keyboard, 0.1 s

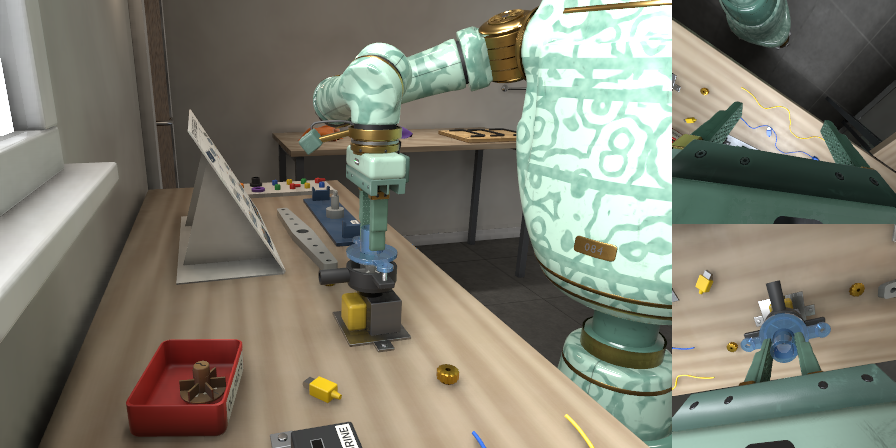R 51 227 666, 0 100 0, -25 0 97, 31. L 379 80 375, 1 100 1, 60 0 -80, 110. Base. Camera 366, 0 30 95, 100 0 0

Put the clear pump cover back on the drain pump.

R> f3 x10
